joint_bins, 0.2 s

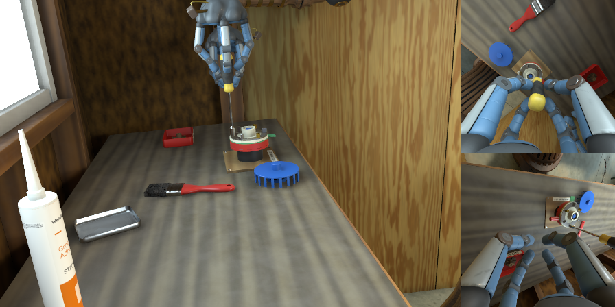R joints 80 70 -85 87 95 -87 -33, 632 -531 1145, 5 42 -90, 77 57 31, 30, tips 0 -25 179, 24 0 179, 0 25 179, -25 0 179. L joints -18 88 -91 53 89 -88 -114, 671 -321 1225, 0 0 -100, 100 -9 0, 40, tips 0 30 178, 30 0 179, 0 -30 178, -30 0 179. Torso joints 565. Base. Camera 863 868 1383, -14 -94 -32, -98 18 -9

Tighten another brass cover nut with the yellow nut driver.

128 127 127 128 127 129 127 39 128 128 128 128 128 128 128 128 128 128 128 128 128 126 130 128 125 127 202 55 128 129 128 128 128 128 128 127 128 128 128 128 131 128 128 128
